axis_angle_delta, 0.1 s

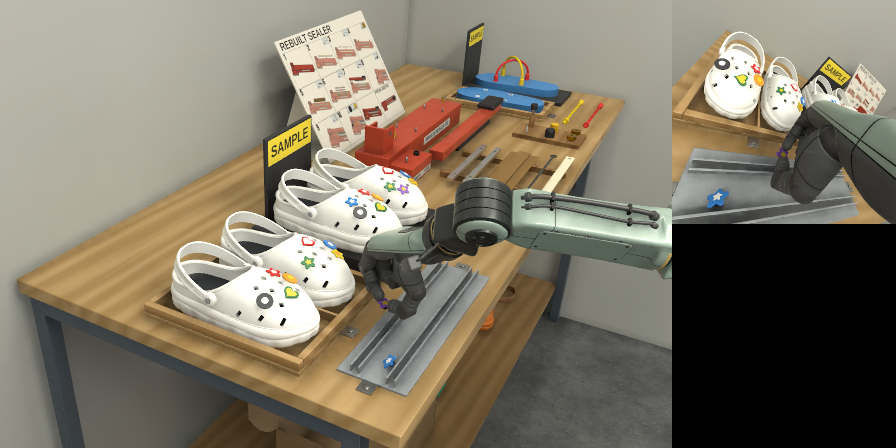R 551 183 20, 10 -1 -99, 95 -31 10, 6, tips 22 37 129, 24 71 131, 8 52 83, -14 49 73. Base. Camera 76 963 644, 52 -71 -47, -80 -60 2

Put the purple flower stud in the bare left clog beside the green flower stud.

position: 1.2 0.2 1.5; rotation: 0.03 -0.46 -0.89 8.5; gripper: 0.2; thumb: 0.0 0.1 -0.1; index: 0.0 -0.3 -0.1; middle: 0.0 0.0 0.0; ring: 0.0 0.0 0.0
